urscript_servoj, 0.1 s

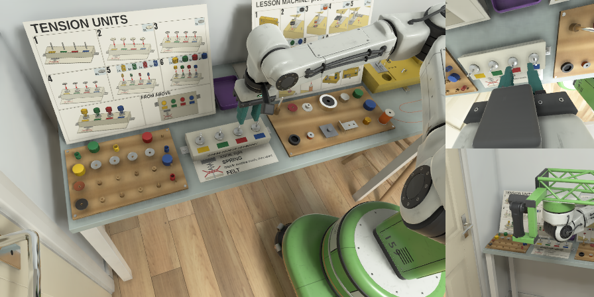R joints 132 95 -103 131 85 -78 87, 432 -404 85, 0 0 -100, -100 -4 0, 32. Torso joints 369. Base. Camera 722 42 704, -26 -49 -83, -95 30 12
servoj([2.2958, 1.6493, -1.7899, 2.2916, 1.4892, -1.3538, 1.5220])
rq_move(168)
set_torso([0.369])
set_base([0.000, 0.000, 0.0000])

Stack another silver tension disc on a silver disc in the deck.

servoj([2.1649, 1.6328, -1.7851, 2.2429, 1.4906, -1.3638, 1.6048])
set_torso([0.371])
